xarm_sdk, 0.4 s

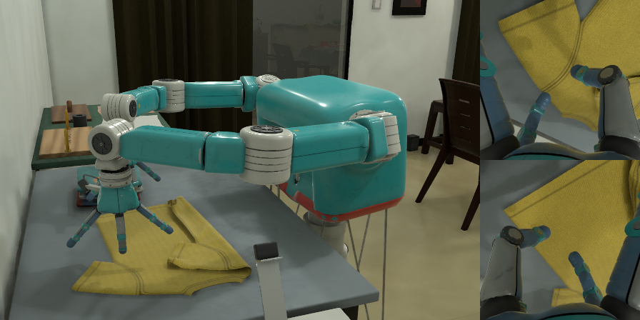R 552 -58 82, 0 1 -100, -36 93 1, 35, tips 0 -24 123, 96 0 109, 0 24 123, -95 0 110. L 603 207 79, -1 1 -100, -10 -100 -1, 38, tips 0 25 123, 96 0 109, 0 -26 123, -96 0 109. Base. Camera 713 1120 539, -35 -88 -31, -93 37 0
right.set_servo_cartesian([551.8, -58.4, 82.2, 179.6, 0.2, -159.1])
right.set_gripper_position(235)
right.move_thumb(0.0, -23.8, 123.1)
right.move_index(96.0, 0.0, 108.8)
right.move_middle(0.0, 24.4, 123.1)
right.move_ring(-95.1, 0.0, 109.6)
left.set_servo_cartesian([603.3, 207.4, 79.4, -179.5, 0.6, -5.5])
left.set_gripper_position(253)
left.move_thumb(0.0, 25.3, 123.1)
left.move_index(95.9, 0.0, 108.9)
left.move_middle(0.0, -25.7, 122.8)
left.move_ring(-96.3, 0.0, 108.5)
base.move(0.0, 0.0, 0.0)

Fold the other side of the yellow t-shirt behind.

right.set_servo_cartesian([571.4, -64.2, 76.6, 179.6, 0.0, -163.2])
right.set_gripper_position(236)
right.move_thumb(0.0, -24.7, 123.1)
right.move_index(95.5, 0.0, 109.2)
right.move_middle(0.0, 24.1, 123.0)
right.move_ring(-96.8, 0.0, 108.0)
left.set_servo_cartesian([613.3, 203.4, 75.2, -179.7, 0.3, 7.6])
left.set_gripper_position(257)
left.move_thumb(0.0, 26.3, 123.4)
left.move_index(95.3, 0.0, 109.4)
left.move_middle(0.0, -25.8, 123.1)
left.move_ring(-95.8, 0.0, 108.4)
